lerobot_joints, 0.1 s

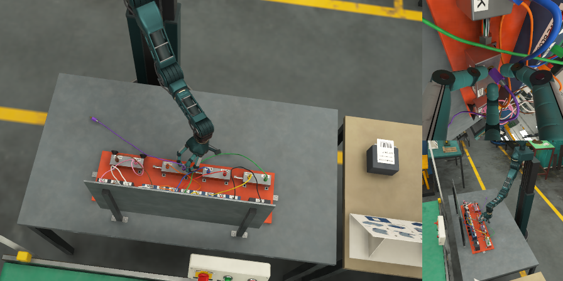R joints -38 35 59 -2 -95 68, 551 248 67, 57 -35 -74, 65 -37 67, 23, tips 0 -17 151, 18 11 153, -19 11 153. Torso joints 773. Base. Camera 1204 323 1927, -39 1 -92, -13 99 6
{"j1.pos": -38.2, "j2.pos": 35.4, "j3.pos": 59.3, "j4.pos": -2.2, "j5.pos": -94.8, "j6.pos": 68.5, "grip.pos": 16, "thumb_x.pos": 0.0, "thumb_y.pos": -16.6, "thumb_z.pos": 150.6, "index_x.pos": 18.5, "index_y.pos": 10.7, "index_z.pos": 152.6, "middle_x.pos": -18.7, "middle_y.pos": 10.8, "middle_z.pos": 152.6, "t1.pos": 772.9, "forward.pos": 0.0, "left.pos": 0.0, "turn_left.pos": 0.0}

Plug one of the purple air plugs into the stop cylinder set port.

{"j1.pos": -38.1, "j2.pos": 35.4, "j3.pos": 59.5, "j4.pos": -1.9, "j5.pos": -95.1, "j6.pos": 68.4, "grip.pos": 19, "thumb_x.pos": 0.0, "thumb_y.pos": -24.0, "thumb_z.pos": 153.6, "index_x.pos": 18.0, "index_y.pos": 10.8, "index_z.pos": 152.2, "middle_x.pos": -18.2, "middle_y.pos": 10.9, "middle_z.pos": 152.2, "t1.pos": 772.7, "forward.pos": -0.2, "left.pos": 0.0, "turn_left.pos": 0.0}
